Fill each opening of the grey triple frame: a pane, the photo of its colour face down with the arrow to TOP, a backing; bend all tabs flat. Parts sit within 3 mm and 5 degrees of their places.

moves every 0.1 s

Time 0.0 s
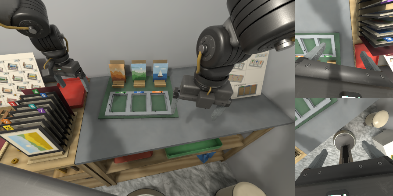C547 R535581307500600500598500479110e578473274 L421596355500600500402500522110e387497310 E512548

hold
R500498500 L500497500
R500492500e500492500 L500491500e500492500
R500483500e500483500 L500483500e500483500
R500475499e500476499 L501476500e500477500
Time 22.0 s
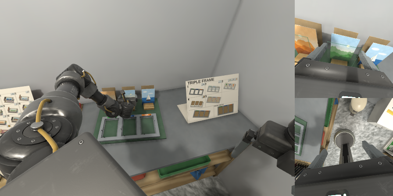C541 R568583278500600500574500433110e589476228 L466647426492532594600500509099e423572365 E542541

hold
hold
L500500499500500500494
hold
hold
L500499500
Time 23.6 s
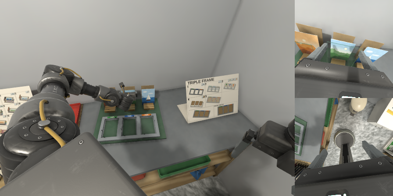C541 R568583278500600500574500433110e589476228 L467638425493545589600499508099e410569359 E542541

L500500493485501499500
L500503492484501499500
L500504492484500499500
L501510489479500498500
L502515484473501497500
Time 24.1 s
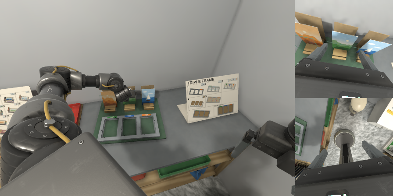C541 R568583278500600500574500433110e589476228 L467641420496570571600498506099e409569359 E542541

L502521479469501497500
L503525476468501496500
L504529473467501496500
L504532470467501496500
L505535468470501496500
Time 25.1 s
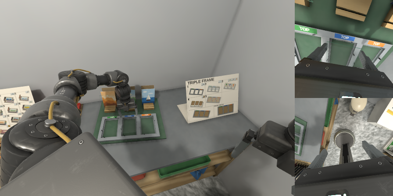C541 R568583278500600500574500433110e589476228 L469668396508600494599493508099e421576363 E542541

hold
hold
hold
L500505500499500500500
L501510500
L501513499
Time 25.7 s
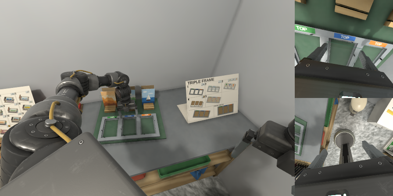C541 R568583278500600500574500433110e589476228 L469670396508599492599493508099e423578363 E542541

L500511499
L499507496
L498503494500500501500
L498503495499500504500
L499506497498500506500
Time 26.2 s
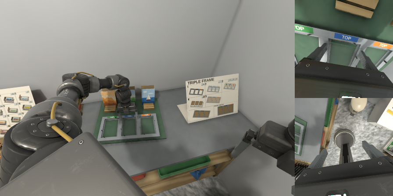C541 R568583278500600500574500433110e589476228 L468674394506600493600495508099e424580363 E542541

L501506499497500505500
L502505499497500503500
hold
hold
L500500499
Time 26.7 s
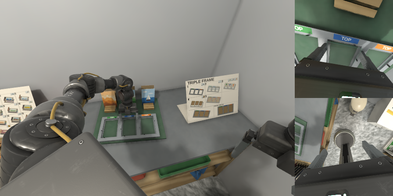C541 R568583278500600500574500433110e589476228 L469676394501599489600500508099e429581364 E542541

hold
hold
L500500499500500500511
hold
hold
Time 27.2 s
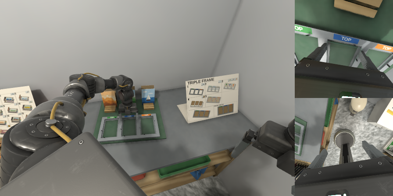C541 R568583278500600500574500433110e589476228 L469676394501599489600500508106e429581364 E542541

hold
hold
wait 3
L500495500
L500487500
L496478503504500500500
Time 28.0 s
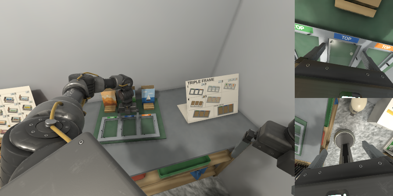C541 R568583278500600500574500433110e589476228 L469674394501599489600500508110e428580364 E542541

L489471506510500501500
L481468511518500502500
L473469516526500502500
L469473518530500503500
L467475520532500503500
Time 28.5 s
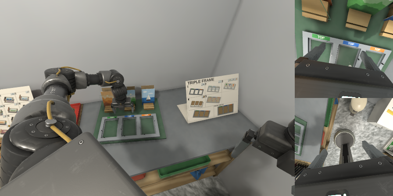C541 R568583278500600500574500433110e589476228 L459660400498597523600500508110e410571359 E542541

L468478520532500503500
L468480520532500502500
L471484517529500502500
L474487515525500502500
L478491513522500502500
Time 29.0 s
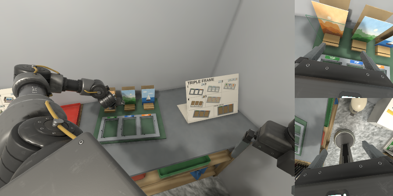C541 R568583278500600500574500433110e589476228 L444651410494574567600500509110e394563349 E542541

L479493513521500502500
L480494512519500502500
L481495512518500502500
L482495511518501502500
L482496511518501502500
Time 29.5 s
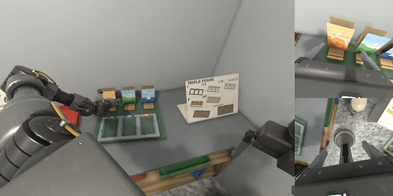C541 R568583278500600500574500433110e589476228 L434647415492549587600500509110e391565346 E542541

L483496510517501502500
L488497508513500502500
L494498505508500501500
hold
hold
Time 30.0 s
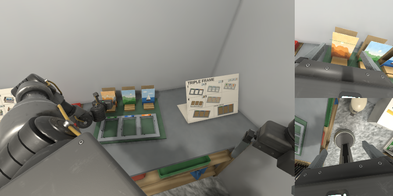C541 R568583278500600500574500433110e589476228 L429646418491533594600500509110e393573347 E542541

hold
hold
L500502506
L500503511
L500503512
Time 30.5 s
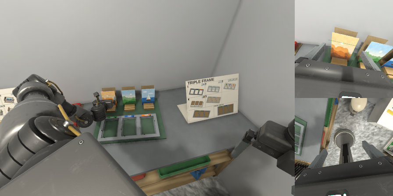C541 R568583278500600500574500433110e589476228 L429647421491532594600500509110e394574347 E542541

L500502508
hold
hold
hold
hold
L500500500500500500484
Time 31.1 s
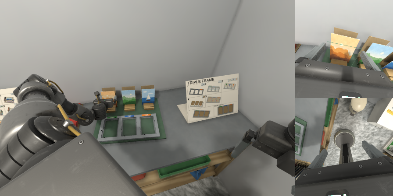C541 R568583278500600500574500433110e589476228 L429647423491532594600500509110e394574348 E542541

hold
hold
hold
hold
L500499500500500500494
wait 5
L500494500
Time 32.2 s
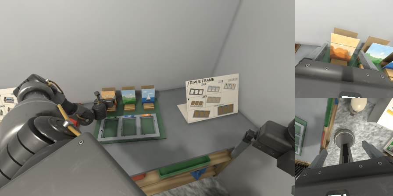C541 R568583278500600500574500433110e589476228 L429647423491532594600500509099e394574347 E542541

L500489500
L500482501
L501479501499501500500
L502482498493501499500
L504487493487501498500
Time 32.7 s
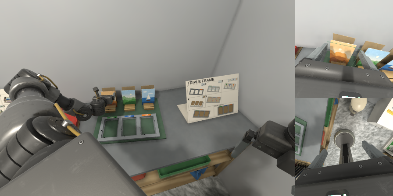C541 R568583278500600500574500433110e589476228 L429640423492535593600500508099e391566346 E542541

L505493490482501498500
L505500489479502498500
L504505488478501498500
L504510486475501498500
L505515484471501497500
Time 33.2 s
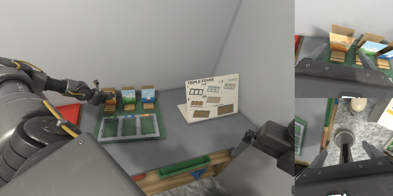C541 R568583278500600500574500433110e589476228 L432640418496565576600499506099e386554343 E542541

L505521480468501496500
L507525476467500496500
L508528473468500496500
L509532470468501496500
L509536469469501496500
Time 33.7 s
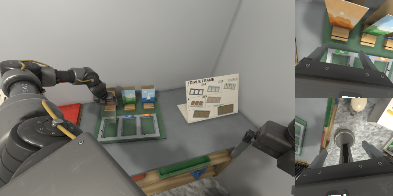C541 R568583278500600500574500433110e589476228 L434653406502595531600496506099e392559348 E542541

L509539468470501496500
L508534472476501497500e524520516
L506526478483500498500
L504515487490500499500
L502509492495500499500
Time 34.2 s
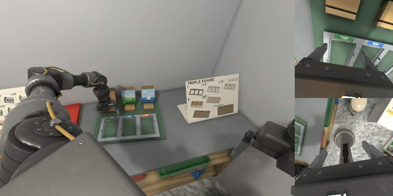C541 R568583278500600500574500433110e589476228 L438668393507600495600494507099e402568354 E542541

hold
hold
hold
hold
L500505500499500500500
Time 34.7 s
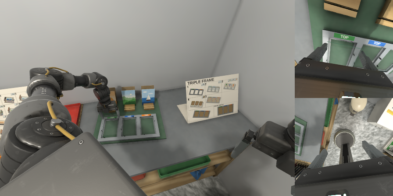C541 R568583278500600500574500433110e589476228 L438669393507600494600493507099e402569355 E542541

L500509500498500500500
L500512500
L500511499
L499507496
L498503495
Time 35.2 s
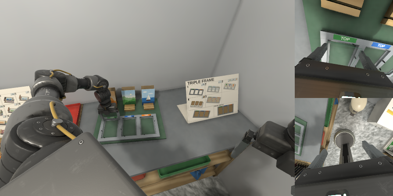C541 R568583278500600500574500433110e589476228 L438674392507599492600493507099e404572355 E542541

L497503495499499504500
L498506497498499507500
L500507499498499506500
L501505499497500502500
hold
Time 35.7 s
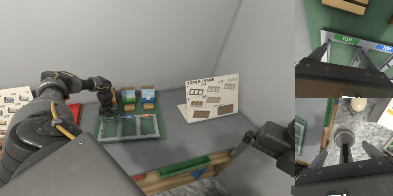C541 R568583278500600500574500433110e589476228 L437676391501599489600500509099e407574356 E542541

L501500499
hold
hold
hold
L500500500500500500511
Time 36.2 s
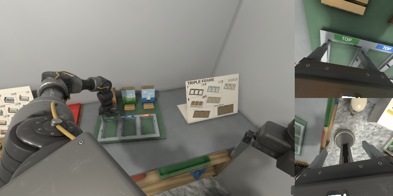C541 R568583278500600500574500433110e589476228 L437677391501599489600500509099e408574357 E542541

hold
hold
hold
hold
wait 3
L501494500
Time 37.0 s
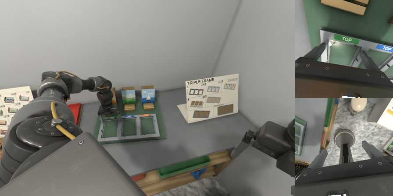C541 R568583278500600500574500433110e589476228 L437677392501599489600500509110e408574357 E542541

L500485500
L499472504503500501500
L496459511507500501500
L494449521512500501500
L492444528516500502500
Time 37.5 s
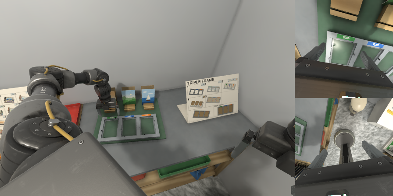C541 R568583278500600500574500433110e589476228 L436661396500600498600500509110e401566355 E542541

L491446535519500502500
L489449542522500502500
L488459549523500502500
L487472553524500502500
L488486547521500502500
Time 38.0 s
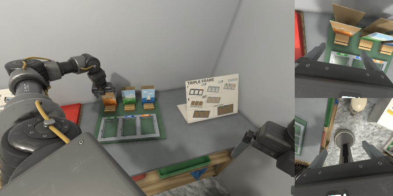C541 R568583278500600500574500433110e589476228 L431639418497594534600500509110e394558350 E542541

L491494537516500502500
L495497524510500501500
L498499513506500501500
L499500505
hold
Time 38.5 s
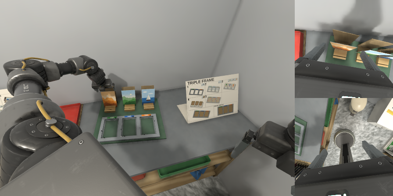C541 R568583278500600500574500433110e589476228 L428637429495587549600500509110e394558349 E542541

hold
hold
hold
L500507504
L499514507
L499517509
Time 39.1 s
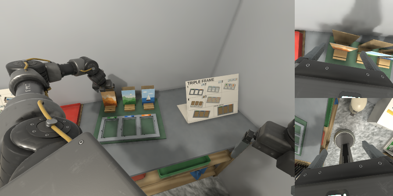C541 R568583278500600500574500433110e589476228 L428639431495587549600501509110e395559351 E542541

L498516508
L499513507
L499510506
hold
hold
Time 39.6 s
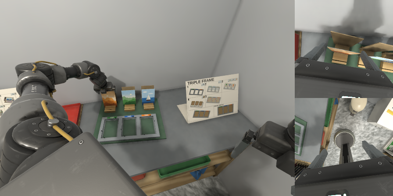C541 R568583278500600500574500433110e589476228 L427646434495587549600500509110e397562352 E542541

hold
L500500500500500500484
hold
hold
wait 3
L500500499500500500494
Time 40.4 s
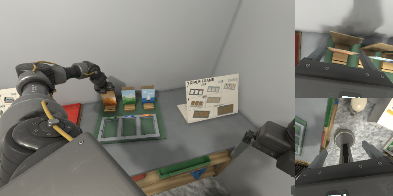C541 R568583278500600500574500433110e589476228 L427646434495587549600500509099e397563352 E542541

hold
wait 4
L500499500
L500495500
L500489501
L501483501
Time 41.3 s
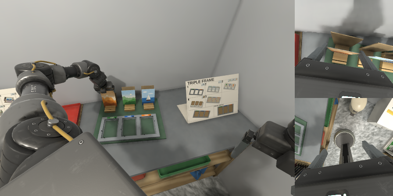C541 R568583278500600500574500433110e589476228 L427644434495587549600501509099e397562352 E542541

L501480500502500500500
L500485495511500501500
L500492489521500502500
L502500484527501502500
L503505483528501502500
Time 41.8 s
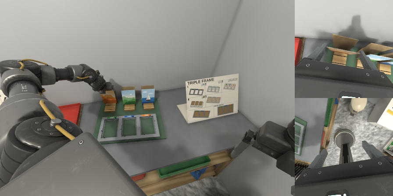C541 R568583278500600500574500433110e589476228 L428638431493573568600501509099e390557346 E542541

L502510484525500502500
L502513488522500501500
L501516484514500501500
L500518476505500500500
L501523468497500500500
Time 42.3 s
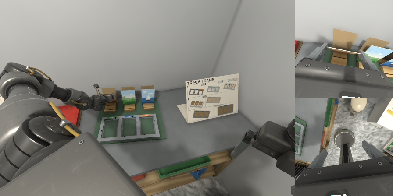C541 R568583278500600500574500433110e589476228 L429644422492549587600500509099e389561345 E542541

L502532464493500500500
L502540466492500500500
L503546471491500499500
L502548478491500499500
L502547484492500500500e513523507
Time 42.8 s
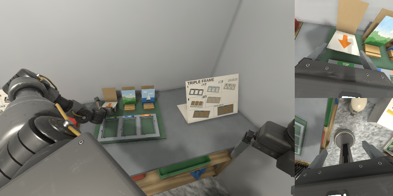C541 R568583278500600500574500433110e589476228 L430663407493559580600500509099e391568346 E542541

L501538490494500500500e512517507
L501525495495500500500e509512505
L501514497
hold
L500501500
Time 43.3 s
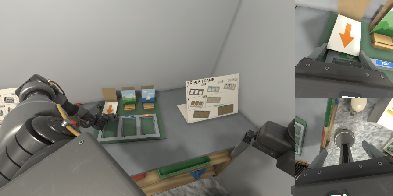C541 R568583278500600500574500433110e589476228 L430675404493564576600500509099e395574348 E542541

hold
hold
L500500500
L500500500500500500511
hold
hold
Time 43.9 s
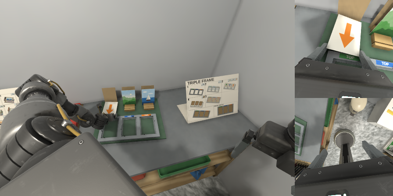C541 R568583278500600500574500433110e589476228 L430675404493564576600500509106e395574348 E542541

hold
hold
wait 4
L501499500495500499500
L501499501486500499500
L500499501478500498500
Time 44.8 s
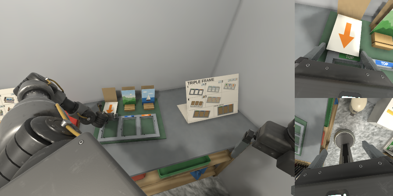C541 R568583278500600500574500433110e589476228 L430675404494570571600500508110e394571348 E542541

L500499501471500498500
L498499500467500497500
L498500500463499497500
L498502499463499497500
L501502499468499497500
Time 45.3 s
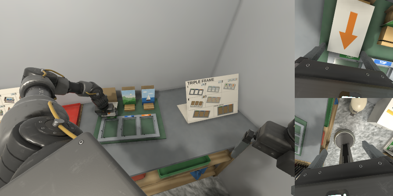C541 R568583278500600500574500433110e589476228 L430675405498597524600500508110e399568353 E542541

L502502499476499498500
L502501499485500499500
L501500499492500500500
L500500499497500500500
hold
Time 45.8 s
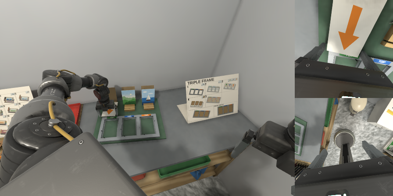C541 R568583278500600500574500433110e589476228 L430676405500600500600500509110e409573358 E542541

hold
L500500500
hold
L500499500500501500500
L499500499500503500500
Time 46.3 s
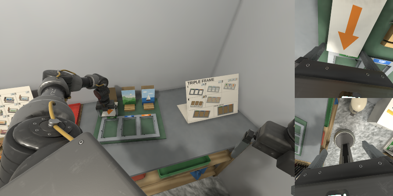C541 R568583278500600500574500433110e589476228 L430676405500600500600500508110e409573358 E542541

L499500499500504500500
hold
hold
L500500500500501500484
L500499500
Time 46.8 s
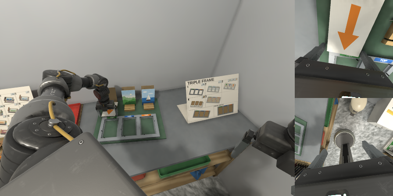C541 R568583278500600500574500433110e589476228 L430676404500600500600500504109e409573358 E542541

hold
hold
hold
L500500500500500500494
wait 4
L500499499
L500494498500499500500
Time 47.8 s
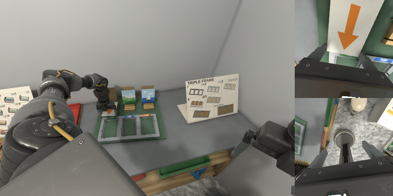C541 R568583278500600500574500433110e589476228 L430676404500600500600500504099e409573358 E542541

L501488495500498500500
L505484487500493500500
L510484478500487500500
L521488476500477500500
L532493480500469500500
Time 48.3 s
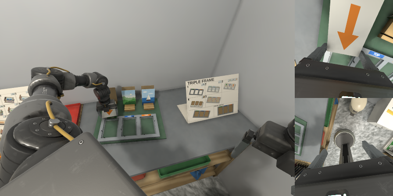C541 R568583278500600500574500433110e590476228 L436669397500600500596500528099e403569355 E542541

L545497487500460500500
L555499493500453499500
L558500500501448499500e531513515
L556499505501447499500
L552499508501447499500
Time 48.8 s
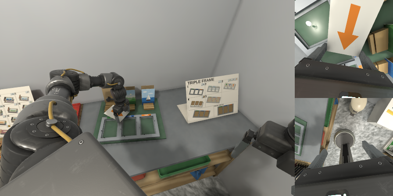C541 R568583278500600500574500433110e589476228 L462668395501600502544498590099e414574361 E542541

L548500510500448499500
L543500513501448498500
L538500514501448498500e536507510
L533500513501448498500e532504508
L530499512501447498500e529500507
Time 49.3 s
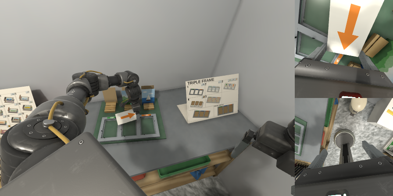C541 R568583278500600500574500433110e589476228 L482669401501600503456498590099e433580366 E542541

L525500509500447498500e526503505
L521500507500448497500e520504503
L519501502500447497500e515502502
L518501498501448497500e511503501
L517502494501453497500e508506499
